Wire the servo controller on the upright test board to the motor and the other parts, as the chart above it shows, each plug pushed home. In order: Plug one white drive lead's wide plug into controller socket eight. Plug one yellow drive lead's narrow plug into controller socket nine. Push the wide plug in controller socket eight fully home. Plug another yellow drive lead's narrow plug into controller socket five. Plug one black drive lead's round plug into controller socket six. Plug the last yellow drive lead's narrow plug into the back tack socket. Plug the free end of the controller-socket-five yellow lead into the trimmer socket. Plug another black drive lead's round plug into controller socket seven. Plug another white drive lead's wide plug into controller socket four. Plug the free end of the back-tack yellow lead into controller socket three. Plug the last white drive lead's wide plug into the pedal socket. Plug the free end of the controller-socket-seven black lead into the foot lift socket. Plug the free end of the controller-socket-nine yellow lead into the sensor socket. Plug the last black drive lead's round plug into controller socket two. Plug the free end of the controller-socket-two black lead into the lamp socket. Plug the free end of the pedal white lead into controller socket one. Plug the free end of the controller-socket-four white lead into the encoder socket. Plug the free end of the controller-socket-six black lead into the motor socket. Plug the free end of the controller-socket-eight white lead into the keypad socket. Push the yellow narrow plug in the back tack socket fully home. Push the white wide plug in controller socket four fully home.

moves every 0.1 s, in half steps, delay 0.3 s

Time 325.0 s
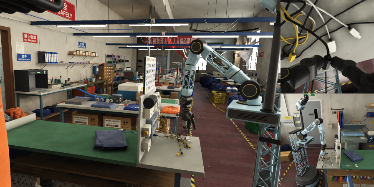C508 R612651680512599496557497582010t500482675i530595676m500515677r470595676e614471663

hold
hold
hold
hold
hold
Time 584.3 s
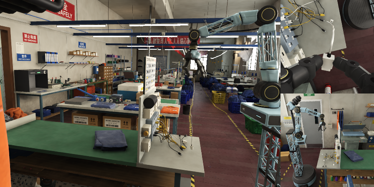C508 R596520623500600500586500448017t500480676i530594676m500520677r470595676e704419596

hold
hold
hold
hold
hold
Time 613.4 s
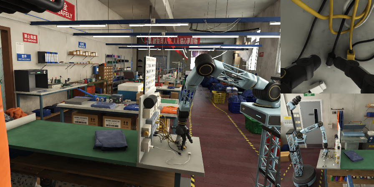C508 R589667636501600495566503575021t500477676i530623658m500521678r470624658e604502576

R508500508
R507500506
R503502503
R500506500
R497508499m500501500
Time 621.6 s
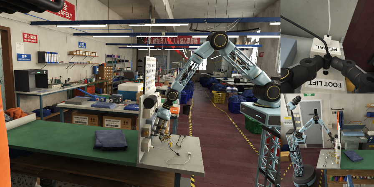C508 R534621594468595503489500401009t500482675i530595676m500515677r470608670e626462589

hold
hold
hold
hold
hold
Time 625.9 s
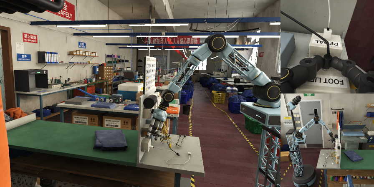C508 R528622594468595505486500401009t500482675i530595676m500514677r470608670e622466587

R490500502
R487500501
R486498502
R486498502t500522489m500469484
R484500503
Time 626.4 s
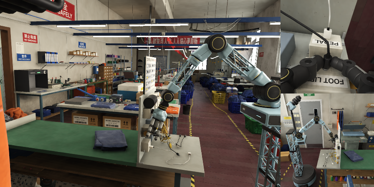C508 R527622595469595505486500401009t500482675i530595676m500515677r470608670e622467587

R484500503
R500500500500500500500
R505500498
R504500498500500500500
hold
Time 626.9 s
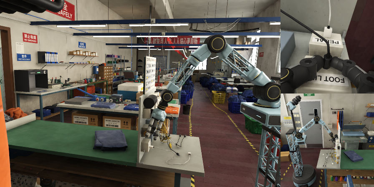C508 R526622595469595505486500401009t500482675i530595676m500515677r470608670e622467587

hold
hold
hold
R502500499
R499500498
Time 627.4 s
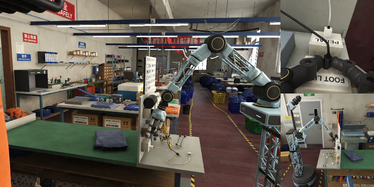C508 R526622595469595505486500401009t500482675i530595676m500515677r470608670e622467587

R497500499
R496498500
R494498501
R494500501
hold
hold
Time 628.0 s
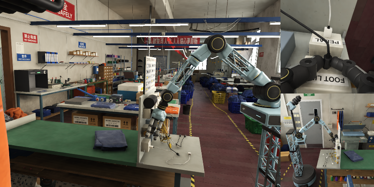C508 R526622595469595505486501401009t500482675i530595676m500515677r470608670e621467587

R500500500500500500500
hold
hold
hold
R500500500
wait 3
Rt500516493m500477490
Rt500505499m500493498
Rt500499500m500500501
Rm500501500
Rt500500499
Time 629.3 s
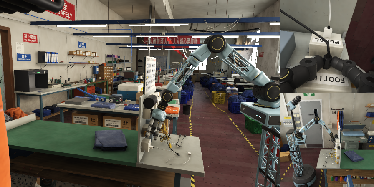C508 R526622595469595505486501401010t500482675i530595676m500515678r470608670e621467587

Rt500500499m500501499
Rt500497499m500503499
Rt500494500i500511494m500507500r500506496
Rt500493500i500520489r500509494
Rt500495501i500520488r500512491
R502500499i500514491m500501500r500510491
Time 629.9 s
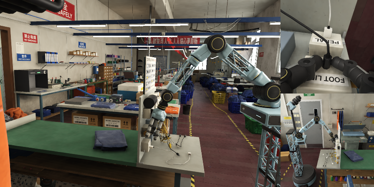C508 R526622595469595505486501401016t500479675i530595676m500518677r470608670e621467587

R508500499i500511492r500508493
R515500495i500508493r500505496
R526502495498502501500t500501500i500505496r500505496
R530506498i500503497r500505496
R520506500
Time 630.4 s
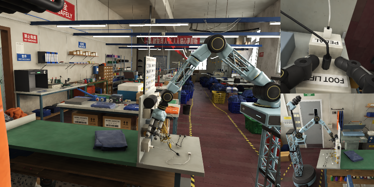C508 R527622595469595505486501401027t500473676i530621660m500523678r470619662e622466587

hold
hold
hold
R499498498
R498498496t500501500m500499500
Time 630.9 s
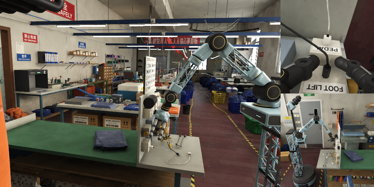C508 R532623594469595504485500401026t500474676i530624657m500523678r470624657e623465587

Rt500505500m500496500
hold
Rt500505500m500495500
Rt500505500m500495500
Rt500505500m500495500
Rt500505500m500495500
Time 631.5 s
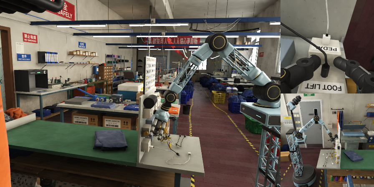C508 R532623593469595504485500401019t500478676i530624657m500520678r470624657e623465587

Rt500505500m500495500
Rt500505500m500495500
Rt500499500m500495500
Rt500499500m500495500
Rt500504499i500500501m500495498
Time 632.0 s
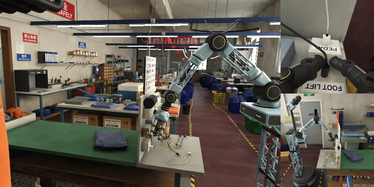C508 R532623593469595504485500401006t500484676i530624657m500514678r470624657e623465587

Rt500511496i500496504m500487494r500496504
Rt500513495i500493506m500485492r500493506
Ri500493506r500493506
R498498501i500492506m500485493r500492506
R496498502t500511496i500492506m500484493r500492506
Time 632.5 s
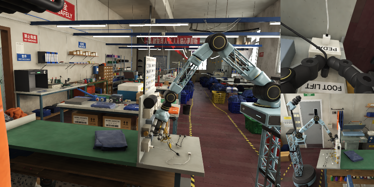C508 R532623593469595504485500401001t500485676i530624657m500509678r470624658e623465587

R492498501t500512495i500492506m500484492r500492506
R490498502t500514494i500492505m500480490r500492505
R489498500t500516493i500492505m500477488r500493504
R489498500t500518492i500492505m500474486r500495503
R487498501t500520491i500492504m500471484r500494503
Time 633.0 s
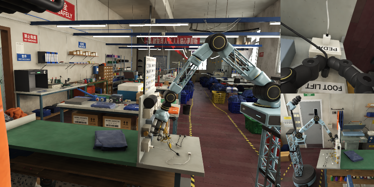C508 R531623594469595504485500401000t500486675i530611668m500509678r470611668e623465587

R486498502t500522489m500468481r500494503
Ri500496502
R485498500i500496502r500495502
Ri500496502r500495502
hold
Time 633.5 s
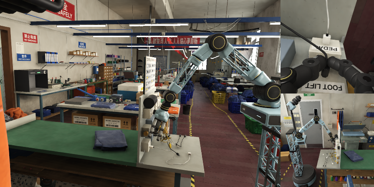C508 R531623594470595504485500401000t500487675i530599674m500509678r470601673e623466587

hold
R487498501
R491498500m500469482
Rt500515493i500507496m500477488r500507497
Rt500503498i500517491m500495496r500517491
Rt500494500i500521487m500507500r500525484
Rt500493501i500518488m500509501r500521485
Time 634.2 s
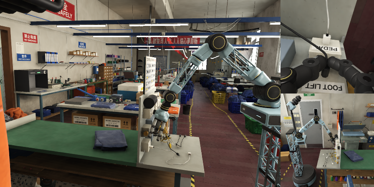C508 R531623594470595504485500401000t500487675i530595676m500509677r470596676e623465587

Rt500493501i500513490m500509501r500513489
Rt500494501i500509492m500505501r500506495
Rm500501500
Ri500503497
Rt500501500i500503497
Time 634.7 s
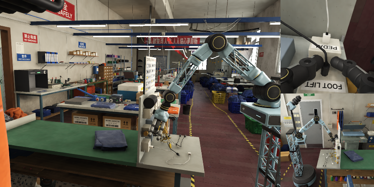C508 R530623594469595504485500401016t500479676i530622660m500518678r470623658e623466587

Rt500502500i500503497
Ri500503497
Ri500503497
Rt500499499i500503497m500502500
R506500499t500498499m500503500
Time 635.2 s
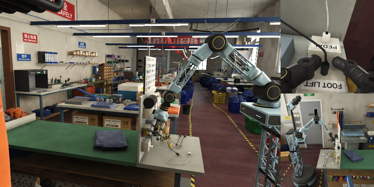C508 R530623594469595504485500401017t500478676i530620661m500519678r470625657e623466587

R512498497i500503497
R524492494i500503497
R534488492t500498500i500503497m500502500
R543478494t500495500i500504497m500505500
R551470497501500497500t500492500i500505496m500508500
R561466510499500494500t500489500m500510500
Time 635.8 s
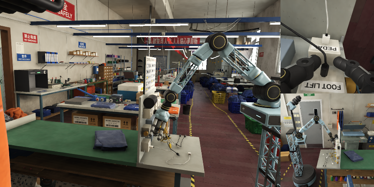C508 R533622593469595504485500401021t500477675i530617663m500521678r470625657e624464587

R568466527497502488500t500488500i500505496m500511500
R573466547497502484500t500488500i500504496m500512500
R575466557498502481500t500488500m500512500
R576468558496504480500t500488500i500504496m500512500
R577468560496504480500t500488500i500503497m500511500e540468541
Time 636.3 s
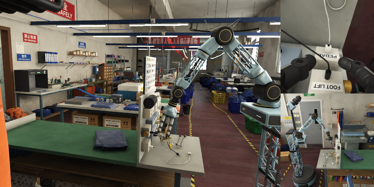C508 R549614596474596504484500401047t500464676i530621660m500534678r470625657e636451591

R577468562496502480500t500488500m500511500
R577466560497502479500t500488500m500511500
R577466560497504479500t500487500i500503497m500512500
R576468563496504480500t500487500m500512500
R577468562495504478500t500487500i500503497m500512500
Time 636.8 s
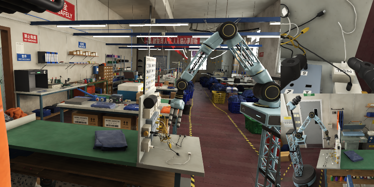C508 R568606610488599502482500402077t500449676i530620661m500550678r470625657e645444600

R577468562497504477500t500488500i500503497m500511500
R575468561497502479500t500488500i500506494m500511500
R577468560496502480500t500490500
R572468560496504480500
R565472554496504482500t500497500
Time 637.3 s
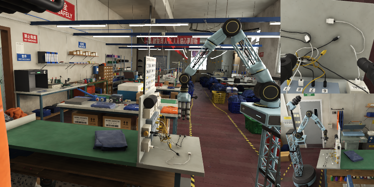C508 R591596628507600498479500402117t500429676i530617663m500570679r470625657e657437610

R548480540498502486500
R531488526
R515494513499500494500
Rt500501500
hold
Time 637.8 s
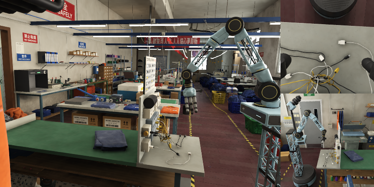C508 R608589641520598495477500403130t500422676i530619662m500575679r470625657e664434614

hold
R499506503500512500500t500502500m500499500
R498516505500528500500t500505500m500496500
R494530511497548499500t500509500m500493500
R491542515496564500500t500511500m500490500e468524521
